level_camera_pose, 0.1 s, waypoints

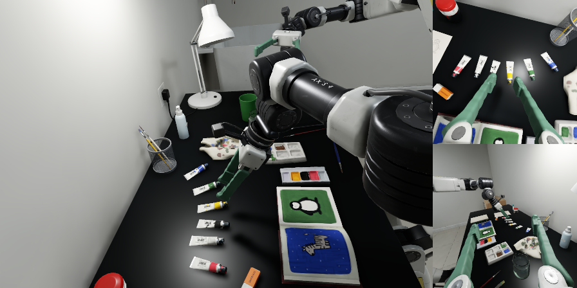R 174 288 915, -44 7 -89, -90 -5 44, 124. L -29 479 488, -51 86 3, 7 1 100, 42. Camera 582, -6 58 82, 99 11 0
R543572479456507411410495544124 L493620372449586503507501600042

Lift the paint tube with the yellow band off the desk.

R544572479 L488629379458591499499500600042
